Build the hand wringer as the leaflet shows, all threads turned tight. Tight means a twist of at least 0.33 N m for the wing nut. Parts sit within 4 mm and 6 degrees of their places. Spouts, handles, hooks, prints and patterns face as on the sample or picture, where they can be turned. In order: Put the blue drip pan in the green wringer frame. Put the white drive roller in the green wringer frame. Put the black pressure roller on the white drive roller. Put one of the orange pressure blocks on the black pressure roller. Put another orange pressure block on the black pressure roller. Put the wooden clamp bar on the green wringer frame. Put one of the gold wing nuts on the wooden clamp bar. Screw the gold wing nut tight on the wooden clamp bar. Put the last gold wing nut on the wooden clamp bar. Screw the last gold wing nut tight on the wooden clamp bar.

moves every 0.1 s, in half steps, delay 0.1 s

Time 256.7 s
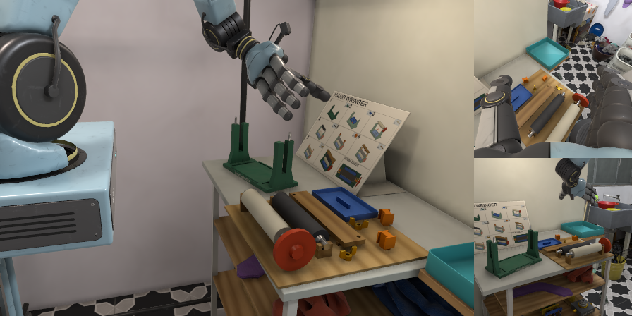C519 R542537449571550450444496417152t500408676i530590678m500590678r470590678e453414421

hold
Ri500503499r500503499
Ri500513494r500513494
Ri500520490r500520490
Ri500528483r500528483
Ri500521485r500521485
Ri500511491r500511491
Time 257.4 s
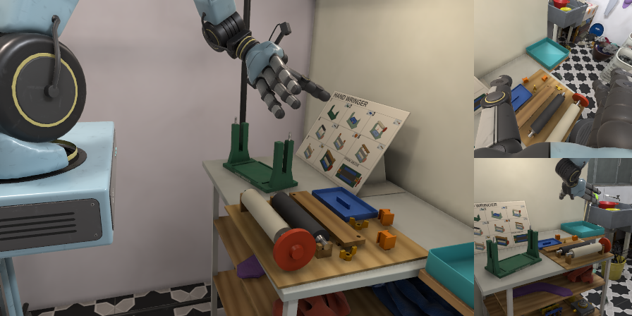C519 R542537449571550450444496417152t500407676i530619662m500590678r470619662e453414421

Ri500505496r500505496
hold
Ri500507494r500507494
R506502504501496502500t500504500m500497500
R514508511501492502500t500507500m500493500
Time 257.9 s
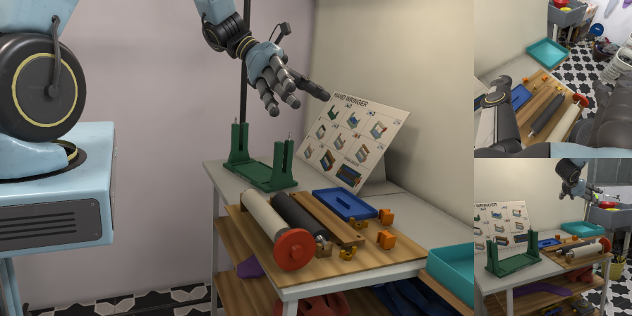C519 R542537450571550451445496416152t500408676i530623658m500589678r470623658e453414421

R524514517502486504500t500510500m500490500
R529518523501478506500t500510499m500490499
R532518524502470508500t500510499m500490499
R530516521500464509500t500508500m500490500
R530516521497462508500t500507500m500490500
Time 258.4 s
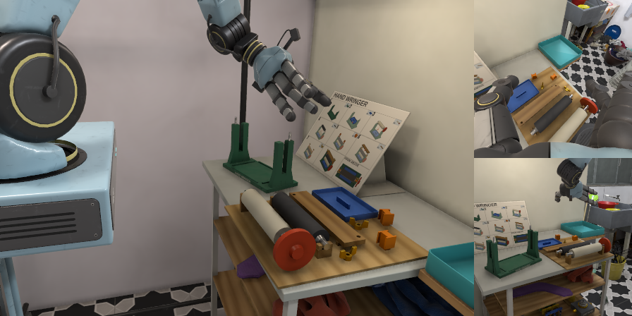C519 R550541456577554466464494407127t500423676i530625657m500573678r470625657e456414419

R529518522497460508500t500506500m500489500
R529520522495460507500t500507500m500489500
R528520520492460506500t500507500m500489500
R530520521489460505500t500508499m500489500
R529522522489460505500t500508500m500488500
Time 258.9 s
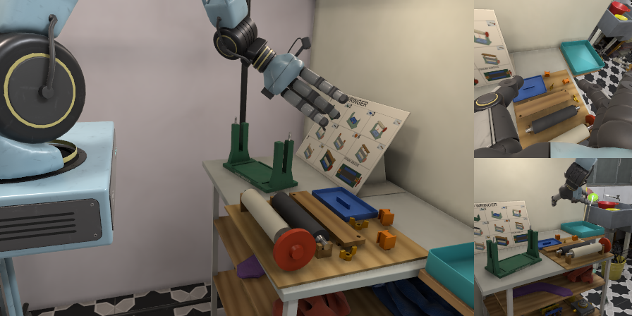C519 R558547462581557490498485401101t500433676i530625657m500556678r470625657e458413416

R528524520487462506500t500509500m500488500
R528526520485462505500t500509500m500488500
R528526520483462506500t500509500m500489500
R528528520481464507500t500509500m500489500
R527528518480464505500t500509500m500488500
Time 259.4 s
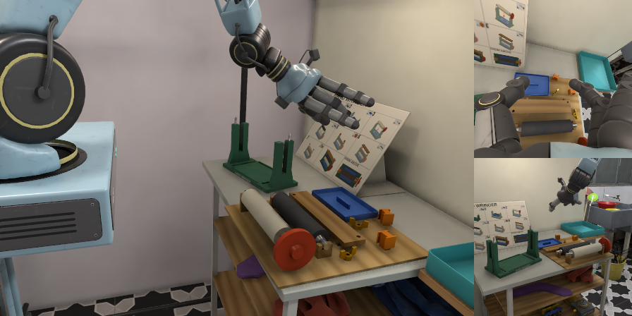C519 R565554468578562508531472409072t500444676i530625657m500539678r470625657e464415417

R527530518480464505500t500510500m500488500
R524530517479466508500t500511500m500488500
R524530517478468509500t500511500m500489500
R521532516478468509500t500512500m500494500
R521534516478468509500t500512500m500495500
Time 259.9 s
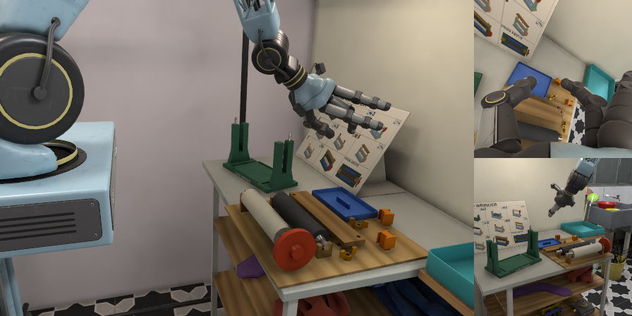C519 R571562472570569517558459430041t500459676i530625657m500523678r470625657e471419420

R521534514478468511500t500512500m500496500
R520534513479468512500t500512500
R520534513478470513500t500513500
R517536512478470513500t500504499m500493498
R514536515478470513500t500513495i500497503m500479491r500497503
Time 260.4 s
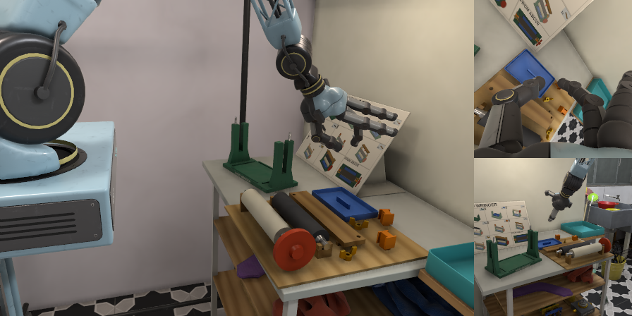C519 R576571476557580520579455458019t500475676i530625657m500518678r470625657e472426430

R515538508478470515500t500503500i500500499m500501501r500500499
R515536508478470515500t500504499i500500499m500499500r500500499
R512538507478470515500t500499502i500502498m500512504r500502498
R512540507479472517500
R512540507480472519500
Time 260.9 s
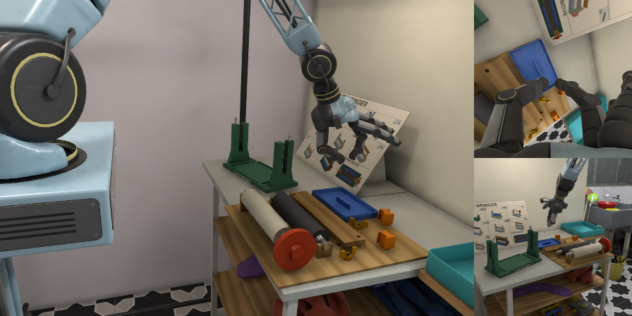C519 R579582479540590516592461490014t500479675i530625657m500516677r470625657e472438445

R512540505481472520500m500502501
R508540503481472520500
R506540504481472520500
R507538505484474521500
R506538504487476520500
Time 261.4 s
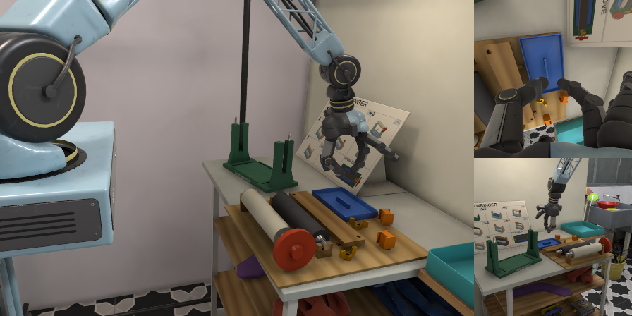C519 R581592480519598508596480519016t500479676i530625657m500518678r470625657e481451452

R505540502490480516500
R503538501493486512500
R501530502495492509500
R500518500496494506500
R500510500
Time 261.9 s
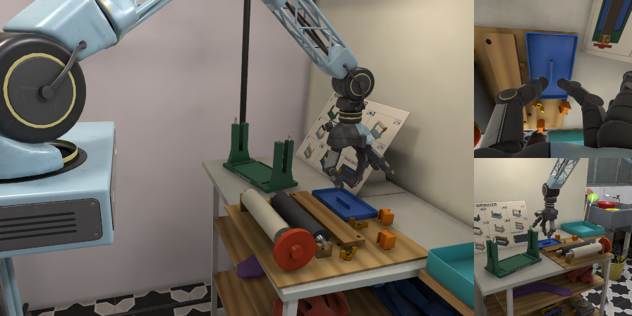C519 R581601480508600503595492531016t500479676i530625657m500518678r470625657e489460454

R500506500
hold
R500500500500500500500
hold
R500500500
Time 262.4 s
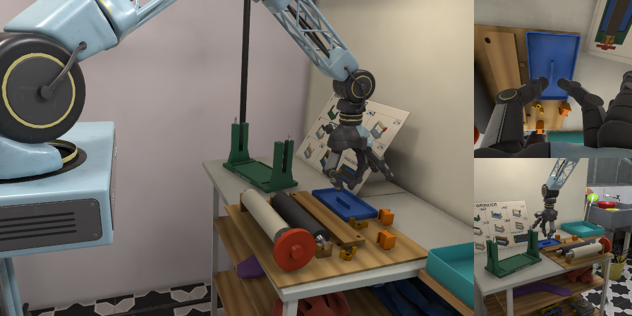C519 R581602480507600502594492532016t500479676i530625657m500518678r470625657e489460454

hold
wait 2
R500516500
R500532500
R503544501500502500500
R503544501
